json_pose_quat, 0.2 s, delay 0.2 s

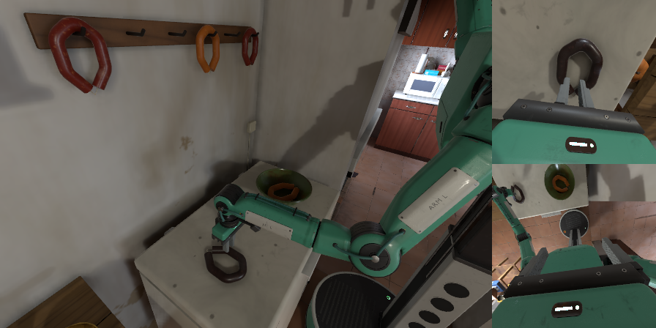R 343 -58 882, 0 0 -100, 0 -100 0, 110. L 578 478 99, 1 -1 -100, 2 100 -1, 18. Camera 281 870 734, 45 -72 -53, -83 -56 5
{"right": {"position": [0.343, -0.058, 0.882], "rotation": [0.000, 1.000, 0.000, -0.001], "gripper": 0.110}, "left": {"position": [0.578, 0.478, 0.099], "rotation": [0.004, 0.010, 1.000, -0.003], "gripper": 0.018}}

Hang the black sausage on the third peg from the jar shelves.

{"right": {"rotation": [0.000, 1.000, 0.000, 0.000]}, "left": {"position": [0.579, 0.491, 0.098], "rotation": [0.005, 0.005, 1.000, -0.001]}}
